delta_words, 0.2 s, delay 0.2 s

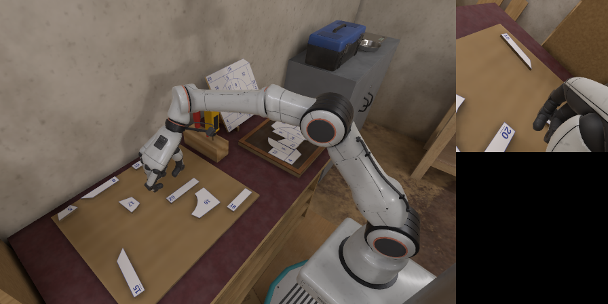R -201 679 594, -4 100 7, -62 2 -79, 26, tips 23 33 155, 24 100 157, 9 62 106, -14 57 94, -31 56 85. Base. Camera 744, 1 67 74, 100 -1 0

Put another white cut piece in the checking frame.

R left 91 down 22 near 39 tipaway 1 ccw 1 tipleft 2 close 1t500500500i500500500m500500499r500500499l501500499 B500500500
